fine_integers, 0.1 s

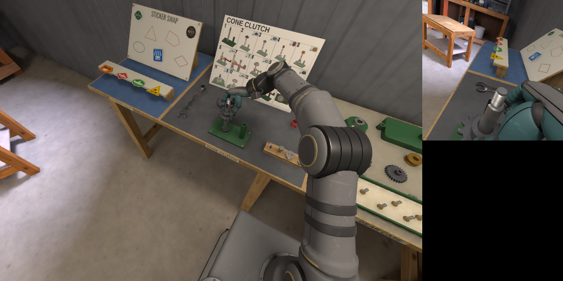R 442 381 944, -43 12 -89, 25 97 1, 17, tips 12 18 104, 12 58 106, 5 38 53. Base. Camera 1 195 1459, 48 28 -83, 50 -87 0
44240,38120,94375,-3406,-26596,-930,1741,1215,1773,10444,1210,5786,10555,533,3761,5280,0,0,0

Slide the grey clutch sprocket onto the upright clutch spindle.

44271,38120,89303,-3418,-26616,-927,243,1286,3176,10144,1407,4429,10215,531,3714,5346,-8,6,1
